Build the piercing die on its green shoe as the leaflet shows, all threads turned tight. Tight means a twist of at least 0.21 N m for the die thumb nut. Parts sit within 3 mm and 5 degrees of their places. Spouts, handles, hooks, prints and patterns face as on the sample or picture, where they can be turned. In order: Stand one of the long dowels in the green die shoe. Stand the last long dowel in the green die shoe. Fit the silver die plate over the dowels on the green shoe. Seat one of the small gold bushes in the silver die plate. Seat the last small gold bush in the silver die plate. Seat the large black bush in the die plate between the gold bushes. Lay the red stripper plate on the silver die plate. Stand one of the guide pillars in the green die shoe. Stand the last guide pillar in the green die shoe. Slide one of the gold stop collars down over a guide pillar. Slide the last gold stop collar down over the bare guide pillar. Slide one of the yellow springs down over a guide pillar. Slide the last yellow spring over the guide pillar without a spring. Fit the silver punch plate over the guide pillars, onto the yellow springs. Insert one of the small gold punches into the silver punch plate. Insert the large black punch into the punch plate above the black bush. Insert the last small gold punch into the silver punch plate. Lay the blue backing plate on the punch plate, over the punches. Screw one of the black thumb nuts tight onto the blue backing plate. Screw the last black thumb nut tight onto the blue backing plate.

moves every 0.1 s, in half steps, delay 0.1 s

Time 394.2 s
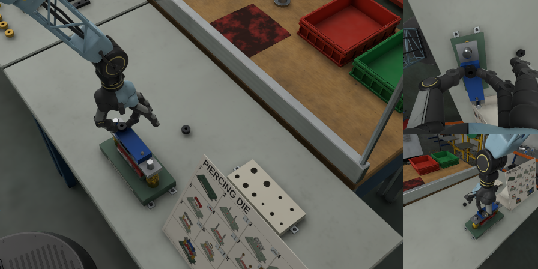C554 R441774462500600500592500538022t500476675i530594677m500521676r470595676e391607426

hold
R500500502
hold
hold
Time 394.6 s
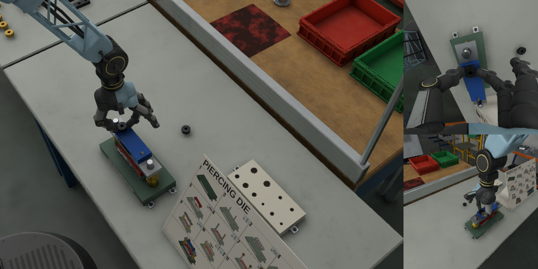C554 R441774462500600500594500535023t500475675i530594677m500521676r470595676e391607426

R500500502500500500500t500515495m500479492
R500500502500496500500t500501500m500499500
R500498500500494500500t500499500m500501500
R500498500m500499500
R500494500500498500500m500499499
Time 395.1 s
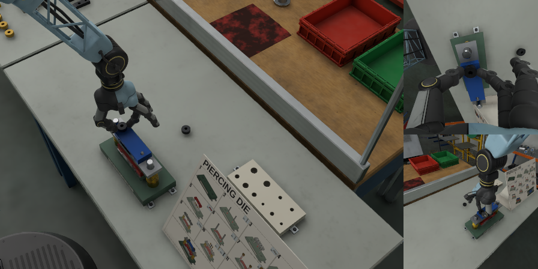C554 R441773462500600500593500538026t500474676i530594677m500523677r470595676e391607426

R500488502t500500499
R506470502t500497499m500503499
R515458507500498500500t500493500i500514493m500508500r500513493
R544466524500482500500i500517491m500508501r500517491
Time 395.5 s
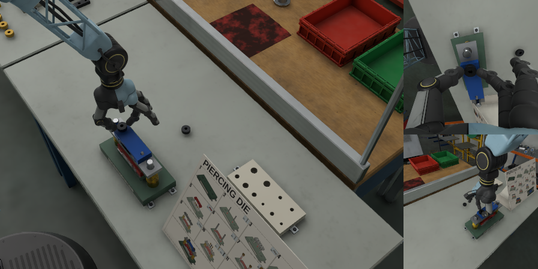C554 R441771462500600500592500539028t500473675i530594677m500523676r470595676e389606425

R571486540500464500500i500521487r500517490
R588508548500450502500i500515490m500502501r500515489
R589518546500444500500i500513490m500501501r500513490
R583522543500440500500i500508493
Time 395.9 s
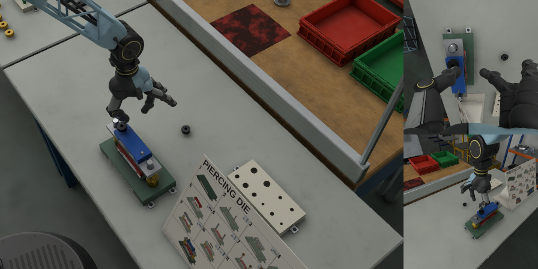C554 R453767469499600500582501557041t500467675i530616664m500531677r470614665e395609425

R580526547500440498500r500505496
R581534545500440498500r500503498
R577544543502440498500
R571554538502440500500i500501499
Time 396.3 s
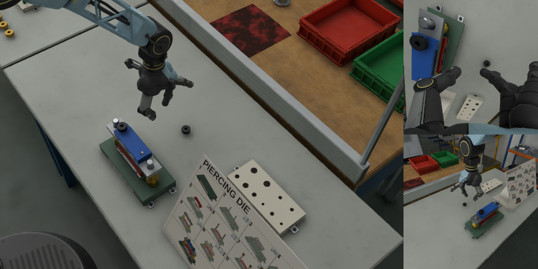C554 R469772478499600499552501586042t500466675i530624658m500531678r470624658e410619427

R563564533502442500500
R554576529500444498500
R542584524502448496500
R527582516502466498500
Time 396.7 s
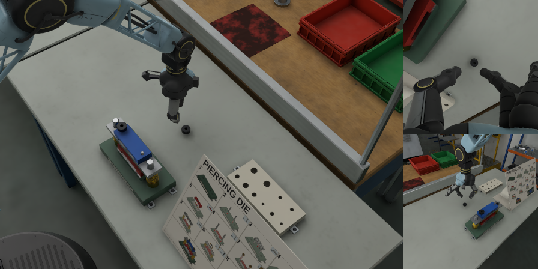C554 R483784485499600499513501599042t500466675i530624657m500531678r470625657e426633428

R515572507500484498500
R506554502
R500538502
R500520500
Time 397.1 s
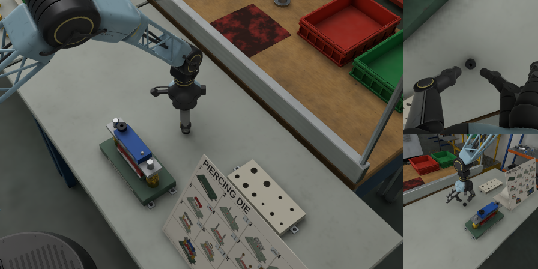C554 R487799487499600499497501600042t500466675i530624657m500531678r470625657e434644431

R500510500
hold
hold
hold
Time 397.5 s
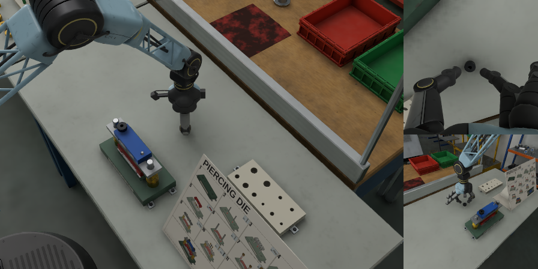C554 R487802487500600499497501600042t500466675i530624657m500531678r470625657e435646433

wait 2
R500508498502500500500
R500516498
R500524496
R500524500
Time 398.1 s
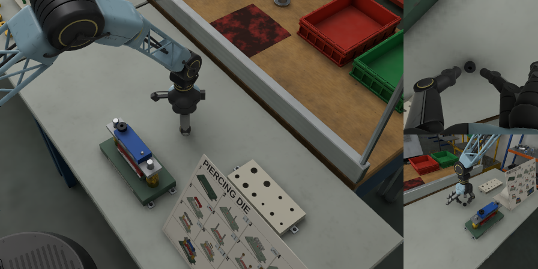C554 R487804487500600500497500600042t500466675i530624657m500531678r470625657e435647432

R500522500
R502516500t500501501m500498500
R502512498t500504501m500495500
R500508500m500495500
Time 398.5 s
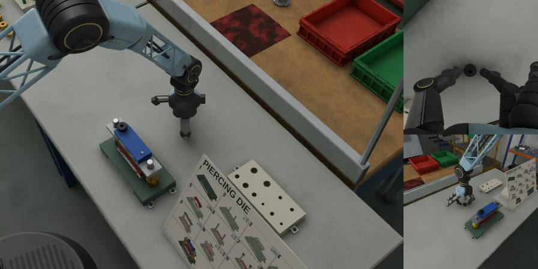C554 R487808487500600500497500600042t500466675i530624657m500531678r470625657e437649433

Rt500505500m500495500
Rt500506500m500495500
R500500498t500506500m500495500
Rt500506500m500495500
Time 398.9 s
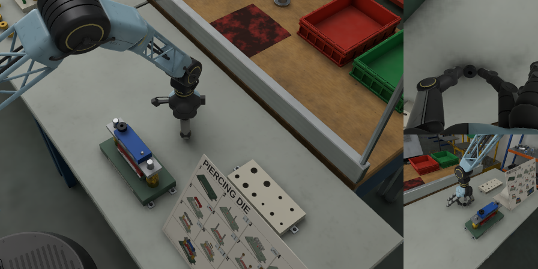C554 R487809487500600500497500600031t500471676i530624657m500525678r470625657e437650434

Rt500502499m500497499
Rt500505498i500496504m500490497r500498502
Rt500510496i500493506m500484494r500494505
Rt500512496i500493506m500482493r500491508
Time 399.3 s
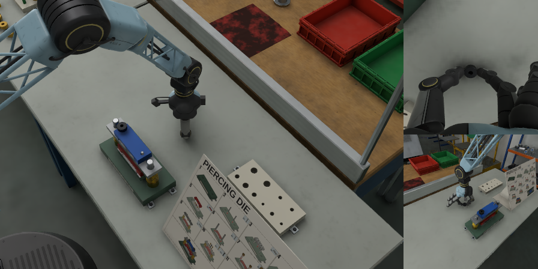C554 R487809487500600500497500600026t500474676i530624657m500523678r470624657e437650434

Rt500512496i500492506m500482493r500492507
R500490500i500492506r500492506
R500472500i500492506r500492506
R496444496i500492505
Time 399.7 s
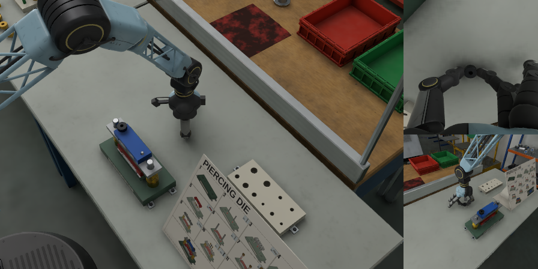C554 R487809487500600500497500600024t500475676i530614665m500522678r470614666e437650433

R491416487i500492505r500498501
R484400475i500492505
R473396458i500492505
R463406439500498502500r500497502
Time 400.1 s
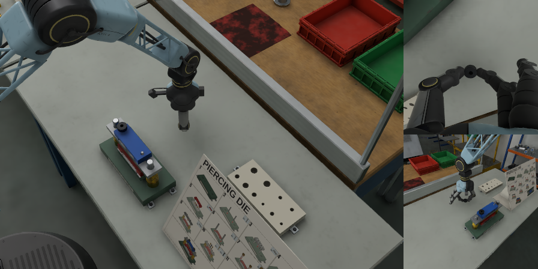C554 R485794485501600500497500600024t500475676i530605672m500522678r470607670e431639429

R452418426r500495503
R447436413
R441450409e441438435
R440458403e441442435
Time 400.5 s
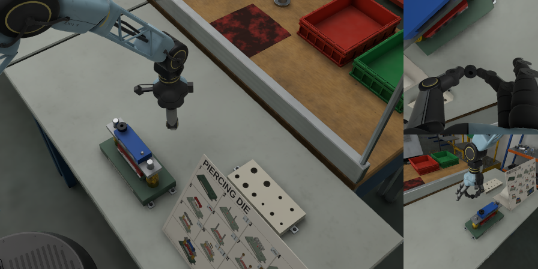C554 R477778471501600501496499600024t500475676i530599675m500522678r470604673e419624417

R438464400e439446441
R442470405498498502500r500498501e440452449
R445478415
R458484432
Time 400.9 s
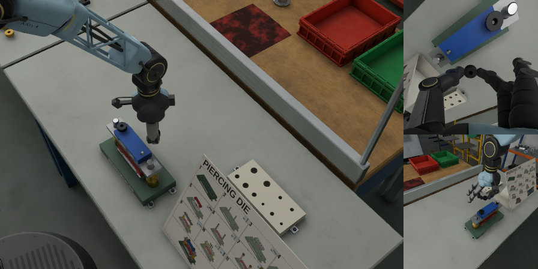C554 R464770452500600500496500600024t500475676i530599675m500522678r470603673e407613405

R468492451
R482500470
R491506485
hold
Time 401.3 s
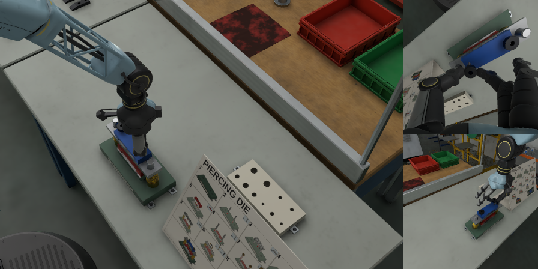C554 R457769441500600500495500600024t500475676i530599675m500522678r470601674e400608400

hold
hold
R500500500
hold
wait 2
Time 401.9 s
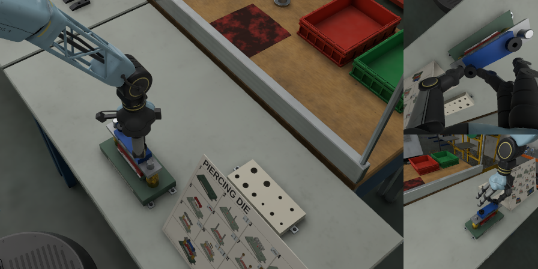C554 R457769440500600500495500600024t500475676i530599675m500522678r470601674e400608400

R498504500
R498510500
R498512500
R498510500
R498510500
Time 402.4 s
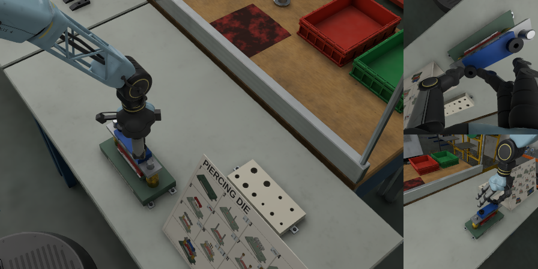C554 R457771440500600500495500600024t500475676i530599675m500522678r470601674e401609400

R500508500
R500508500
R500504500
hold
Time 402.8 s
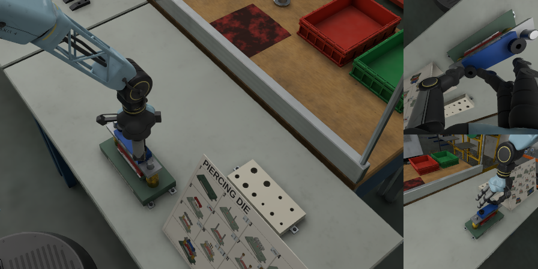C554 R457773440500600500495500600024t500475676i530599675m500522677r470601674e402610401

R500502500
hold
hold
R500500500
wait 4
R500500500
hold
hold
R500500500502528500500
R500502500502558500500
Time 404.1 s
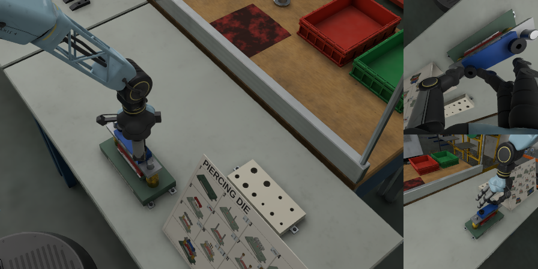C554 R457773440500600500496500600024t500475676i530599675m500522677r470601674e402610401

R500502500500586500500
R500502500500602500500
R500502500500612500500
R500502500500614500500
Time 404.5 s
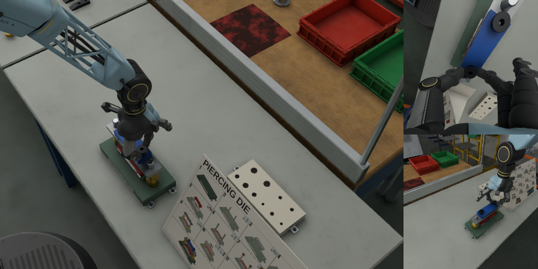C554 R457773440500600501555499584024t500475676i530599675m500522677r470601674e400609406

R500502500500612502500
R500502500500612502500
R500502500500612500500
R500502500498614500500
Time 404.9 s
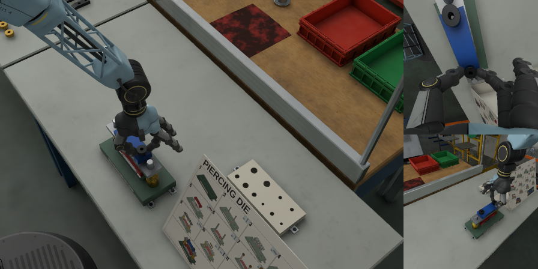C554 R457773440499600501598500520024t500475676i530599675m500522677r470601674e398608415

R500502500498614500500
R500502500500612502500
R498502500500612500500
R498502500498612500500
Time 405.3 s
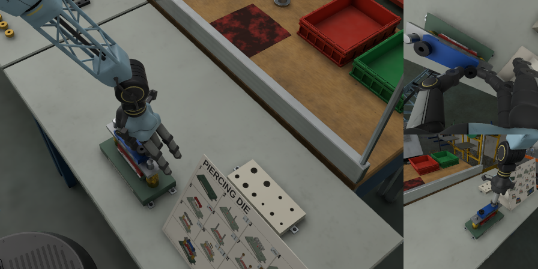C554 R457773440499600501583501445024t500475676i530599675m500522677r470601674e395608423

R498502500498614500500
R498504500498614500500
R498502498500612500500e489508539
R498502498498612500500
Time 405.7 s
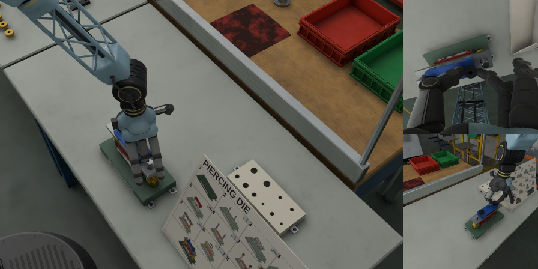C554 R457773440500600500519500402024t500475676i530599675m500522677r470601674e392609433

R498504498498612500500
R498504498498614500500
R498504498500610500500t500508497m500488496r500499500
R498504498500596500500t500502499m500496499
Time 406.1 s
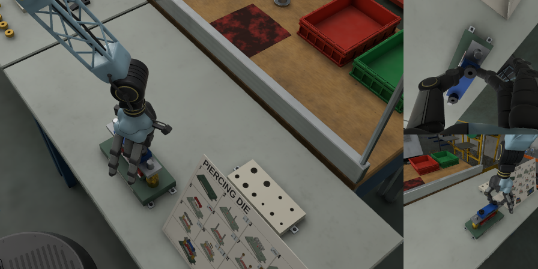C554 R457773440500600500444500417024t500475676i530599675m500522677r470601674e389611442

R498502498498574500500t500499500m500501500r500501500
R498500498498540500500
R498498498500506500500m500501500
R498498498500470500500t500499500m500501500r500499500
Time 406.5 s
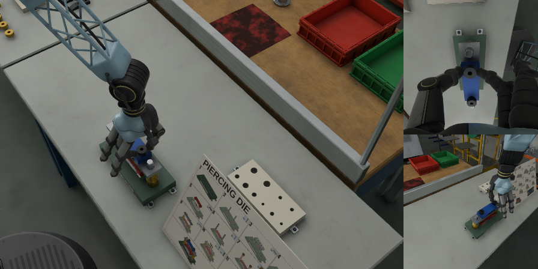C554 R457773440500600500415500448027t500472676i530599675m500523677r470602674e386613449

R498498498500442500500t500498500m500502500
R500500500500416500500
R500498500500400502500
R502498498500394502500
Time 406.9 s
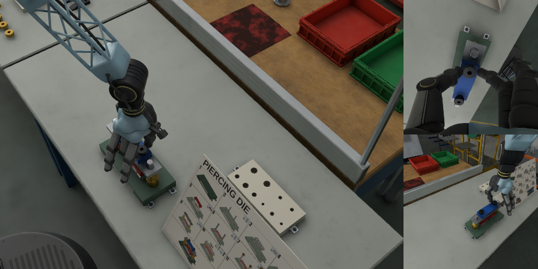C554 R457773440500600500445500417031t500470676i530599675m500525678r470601674e388611444

R502498500502392500500t500501500i500503498m500501500r500503498
R502500502502392500500
R502498500502392500500i500508495r500507496
R502500502502392500500i500515490m500501500r500513491
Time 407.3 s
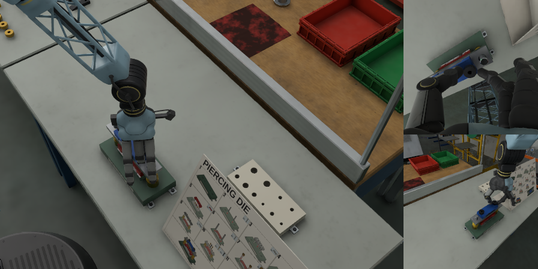C554 R457772440500600500517500401032t500471676i530601674m500525678r470603672e390609435

R500500502502392500500r500512492
R500500500500392500500i500512492r500511492e518496453
R500498500500390500500i500509493r500509493
R502498502500390500500i500507494m500501500r500507494
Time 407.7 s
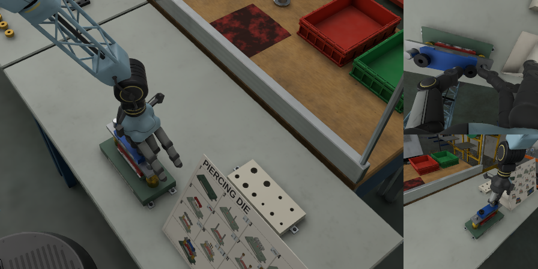C554 R457772440500600500580500440032t500471676i530618663m500526678r470617663e393608426

R502500502502388500500i500504496r500505496
R500500502502388500500i500503497r500503497
R500500500500388500500i500503497
R500500500500388500500r500501499
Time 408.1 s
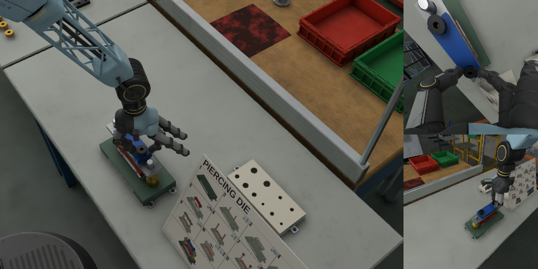C554 R457772440500600500599500514033t500471676i530618663m500527678r470623658e396608418

R498500500500388500500i500504497
R500500500500388500500
R498500500500386500500
R498500502500388500500t500501500i500506494
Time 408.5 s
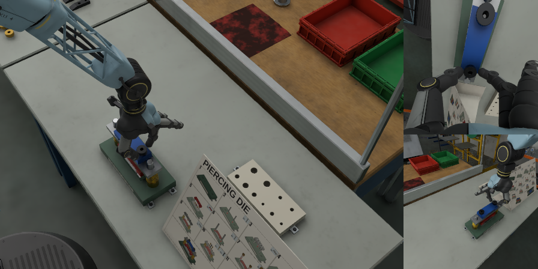C554 R457772440500600500560500580033t500471676i530619662m500527678r470625657e399608410

R498502500500400500500t500505500m500496500
R500502498500418500500t500501500
R500502500500450500500
R500500502500478500500t500502499m500499500
